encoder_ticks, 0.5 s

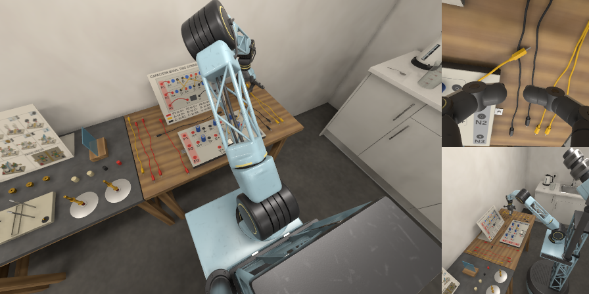R joints -3 49 -43 87 29 58 34, 719 -335 106, -8 -9 -99, 17 -98 7, 19, tips 0 -23 158, 30 125 156, 0 20 160, -30 123 159. Torso joints 510. Base. Camera 5 173 789, 51 -24 -83, -43 -90 0
2017,2607,1558,3043,2380,2705,2439,19,0,-23,158,30,125,156,0,20,160,-30,123,159,510,0,0,2048

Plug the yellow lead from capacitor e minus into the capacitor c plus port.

2007,2679,1485,3000,2496,2772,2815,19,0,-23,158,30,125,156,0,20,160,-30,126,157,509,0,0,2048
